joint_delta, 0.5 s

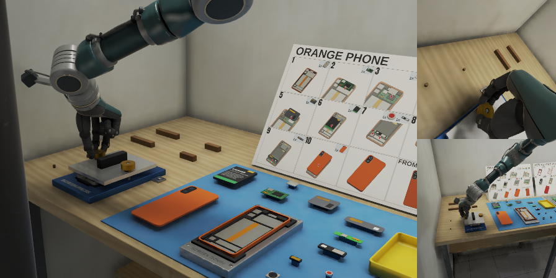R joints 29 58 -67 95 15 -68 106, 472 -351 53, 1 1 -100, 65 -76 0, 18, tips 16 32 123, 24 62 124, 6 68 125, -10 43 56, -22 41 51. Torso joints 892. Base. Camera -471 22 409, 77 -55 -31, -58 -82 1

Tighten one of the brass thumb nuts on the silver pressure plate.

R500499501500502497502499t500499500i500501500m500501500r500500500l500500500 B500500500
